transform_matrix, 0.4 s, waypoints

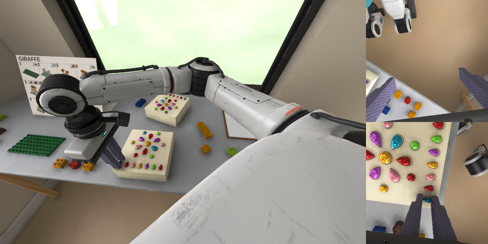R 415 8 83, 0 0 -100, -73 68 0, 18. L 344 290 298, 0 0 -100, 0 100 0, 128. Base. Head -37 46. Camera 134 -49 468, 55 -42 -72, -61 -80 0
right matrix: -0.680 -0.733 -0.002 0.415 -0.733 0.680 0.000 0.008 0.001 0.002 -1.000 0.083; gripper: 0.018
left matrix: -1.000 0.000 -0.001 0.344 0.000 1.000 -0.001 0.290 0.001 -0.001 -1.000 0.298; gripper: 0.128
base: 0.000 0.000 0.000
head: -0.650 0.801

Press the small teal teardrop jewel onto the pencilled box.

right matrix: -0.680 -0.733 -0.001 0.415 -0.733 0.680 0.000 0.008 0.001 0.001 -1.000 0.076; gripper: 0.033
left matrix: -1.000 0.000 0.000 0.344 0.000 1.000 -0.001 0.290 0.000 -0.001 -1.000 0.298
head: -0.649 0.801
